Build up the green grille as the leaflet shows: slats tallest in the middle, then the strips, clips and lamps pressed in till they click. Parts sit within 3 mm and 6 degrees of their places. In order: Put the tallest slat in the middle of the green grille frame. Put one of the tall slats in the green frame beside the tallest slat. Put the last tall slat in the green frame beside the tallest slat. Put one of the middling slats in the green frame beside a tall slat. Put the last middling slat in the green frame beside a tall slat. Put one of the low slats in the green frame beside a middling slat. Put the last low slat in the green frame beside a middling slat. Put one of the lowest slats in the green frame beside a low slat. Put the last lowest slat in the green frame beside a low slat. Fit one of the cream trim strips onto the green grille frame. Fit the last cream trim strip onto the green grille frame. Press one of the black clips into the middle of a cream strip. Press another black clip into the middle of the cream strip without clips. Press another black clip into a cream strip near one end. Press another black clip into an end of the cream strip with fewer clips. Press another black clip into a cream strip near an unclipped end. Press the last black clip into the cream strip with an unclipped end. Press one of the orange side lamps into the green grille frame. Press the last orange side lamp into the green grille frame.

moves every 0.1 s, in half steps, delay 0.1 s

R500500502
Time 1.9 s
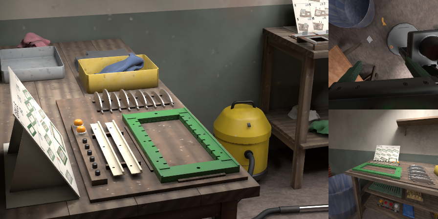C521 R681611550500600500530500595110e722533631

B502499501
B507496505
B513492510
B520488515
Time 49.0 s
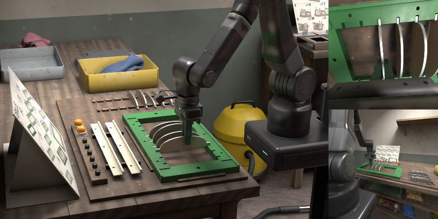C521 R517676636500600500471500596006e569543656

R501512503
hold
R500500500
R500500500
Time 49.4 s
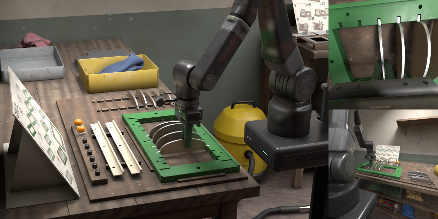C521 R516678636500600500471500596006e567544655

hold
R502500501500500500510
R502500501500500500507
hold
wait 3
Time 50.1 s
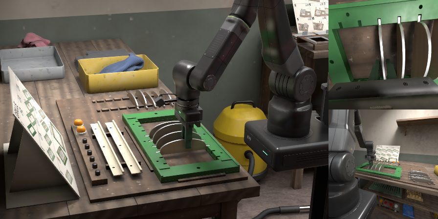C521 R516679636500600500471500596013e567545655

R501496503
R501488503
R502476501500500500511
R502464501
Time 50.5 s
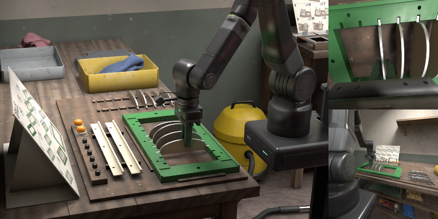C521 R516677636500600500471500596013e568544655

R501456503
R499456508
R494462519500504500500
R485474546500516500500
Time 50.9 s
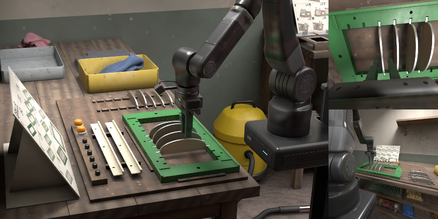C521 R516668637500600500471500596024e573541660

R476484572500528500500
R472492586500534500500
R471498588500536500500
R471502590502536501500
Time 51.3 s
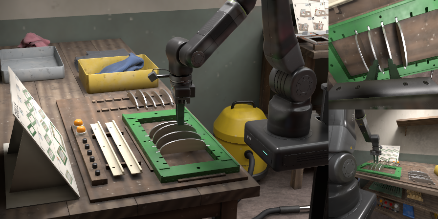C521 R510665653500600499492501600024e573539667

R469502589502536501500
R469502589502536501500
R471504590502536501500
R471504588500536500500
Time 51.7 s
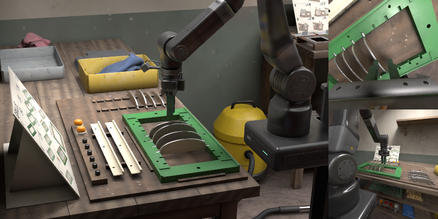C521 R503665673500600500520500598024e568540673

R470504587500536500500
R471504590502536501500
R471504590502536501500
R471502588502536501500
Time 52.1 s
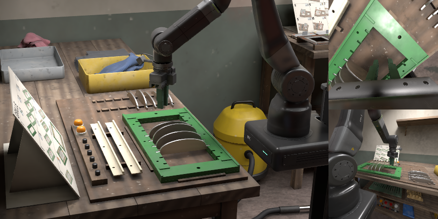C521 R497667693500600499547500588024e562542681

R471502588502534501500
R470502587502534501500
R470504587502536501500
R471504588502536501500
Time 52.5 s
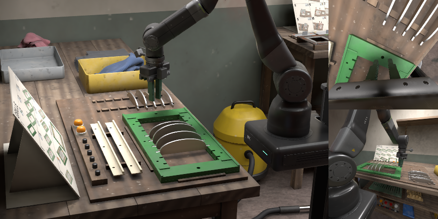C521 R489667713500600500569500572024e555546689

R471502588500536500500
R472502586500536500500
R472504586502536501500
R474506582502534501500
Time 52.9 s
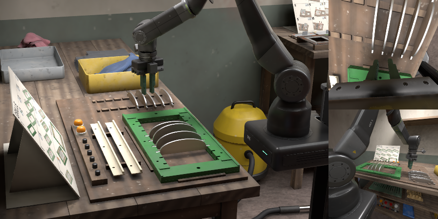C521 R483668732500600500586500550024e548551699

R475508574502530501500
R481508555502522501500
R490508535500516500500
R498504514
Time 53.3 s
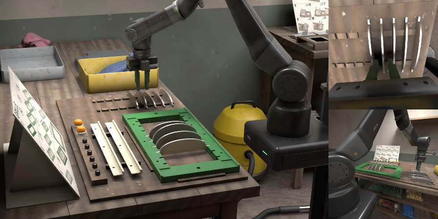C521 R477671747501600500595499531024e541557707

R501500503
hold
hold
hold
hold
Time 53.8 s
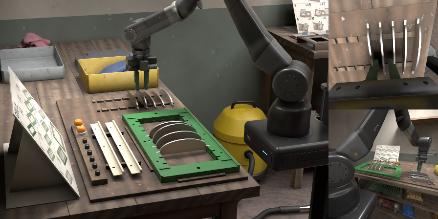C521 R477671748501600500596500529024e540558708

R503498497
hold
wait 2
R502512496
R502528496501498503500
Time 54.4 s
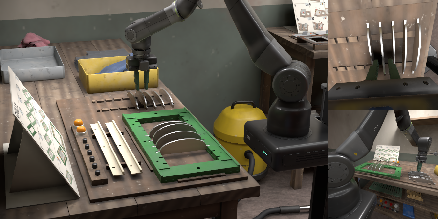C521 R477671748500600500596500530024e541558708

R502540496
R503540499500500500500
R503524499
R503508499
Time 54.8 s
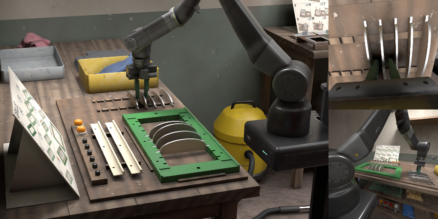C521 R477680748500600500595500530024e537561709

hold
hold
R503498499500500500477
hold
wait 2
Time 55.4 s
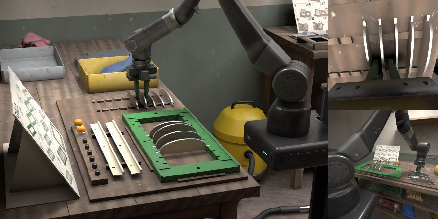C521 R477680748500600500595500530024e537562710

hold
hold
R503496499
R503486499
R503474499
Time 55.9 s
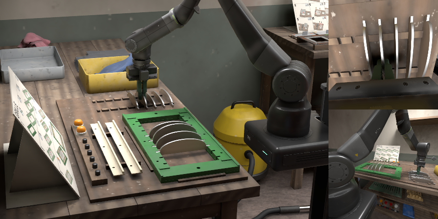C521 R477680748500600500595500530006e537562710

R501462498
R502456496
R507460483500498500500
R514470467500492500500
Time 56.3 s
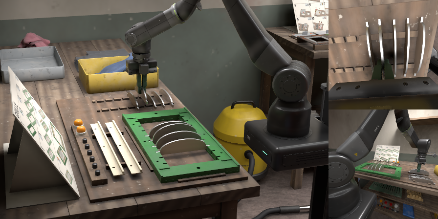C521 R477674748500600500595500530006e540558708

R519480456500480500500
R521488450500468500500
R522492448500464500500
R523494447500464500500
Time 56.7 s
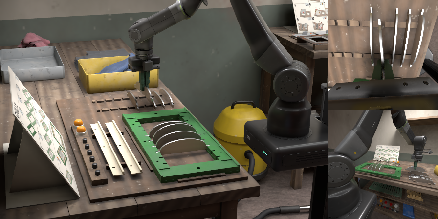C521 R480669739500600500590500544006e545554703

R523498447500462500500
R520498448500462500500
R522498448500464500500
R523498447500464500500
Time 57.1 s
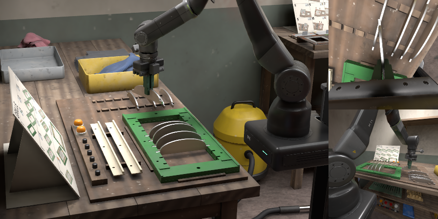C521 R485669727500600500573500568006e549550697

R523500447500464500500
R523500447500464500500
R520500448497462501500
R522500448498462499500
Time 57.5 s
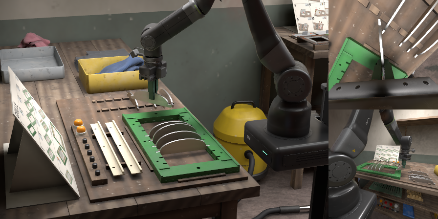C521 R489669715500600501552499586006e553547691

R522500448500464500500
R521500446500464500500
R523500447500464500500
R522500448500464500500
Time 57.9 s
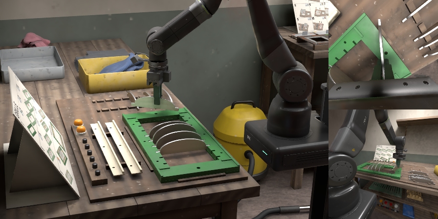C521 R493669705500600500528500596006e556545686

R522500448500464500500
R522500448498464499500
R522500448497462501500
R520502448499464502500
